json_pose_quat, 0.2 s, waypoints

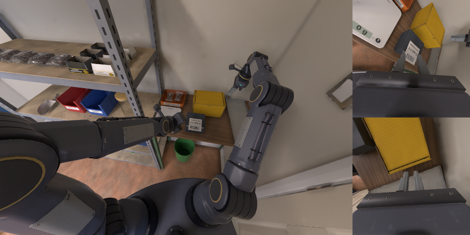R 578 -477 1037, 13 20 -97, 82 -57 -1, 13. L 408 -117 1044, 53 -54 -65, 1 -76 64, 29. Base. Head -11 50. Camera 48 -17 1525, 62 -12 -77, -19 -98 0
{"right": {"position": [0.578, -0.477, 1.037], "rotation": [0.059, -0.879, -0.461, -0.107], "gripper": 0.013}, "left": {"position": [0.408, -0.117, 1.044], "rotation": [0.328, 0.904, 0.099, 0.256], "gripper": 0.029}, "base": [0.000, 0.000, 0.000], "head": [-0.193, 0.880]}

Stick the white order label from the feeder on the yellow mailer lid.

{"right": {"position": [0.581, -0.482, 1.038], "rotation": [0.056, -0.881, -0.457, -0.112]}, "left": {"position": [0.395, -0.128, 1.030], "rotation": [0.362, 0.880, 0.167, 0.258]}, "base": [-0.001, 0.000, 0.001], "head": [-0.190, 0.879]}
